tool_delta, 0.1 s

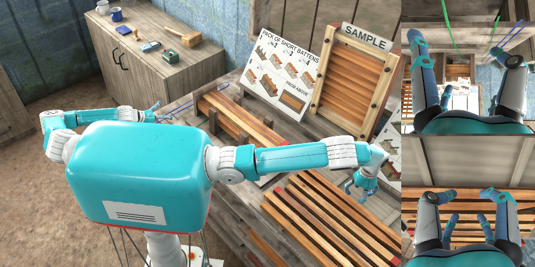R 538 1181 809, -1 100 1, -14 1 -99, 57, tips 0 -35 123, 35 0 123, 0 35 123, -35 0 123. L -253 1160 1240, 61 64 47, -79 54 30, 100, tips 0 57 123, 90 0 114, 0 -57 123, -90 0 114. Base. Camera 2093, -4 71 70, 100 6 0

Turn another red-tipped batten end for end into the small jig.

R500502511500500500501t500500500i500500500m500500500r500500500 L500500500500500500499t500500500i504500496m500500500r496500497 B500500500
